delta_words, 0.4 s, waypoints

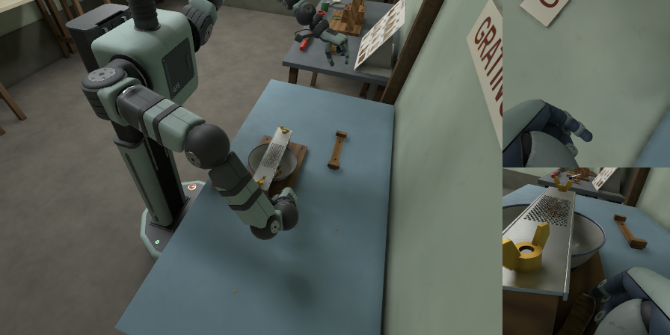R 83 724 505, -40 82 41, 72 0 69, 43, tips 13 2 104, 13 80 107, 5 36 62, -9 33 55. L 319 480 925, 34 91 -24, -74 42 53, 25, tips 12 -13 105, 13 -65 105, 5 -36 62, -9 -34 56. Base. Camera 751, 1 75 66, 100 -1 0

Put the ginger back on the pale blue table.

R right 0 tipaway 0 close 3t499506500i500506498m500500500r500500500 L right 0 close 1t500500500i500500500m500500499r500500500 B500500500
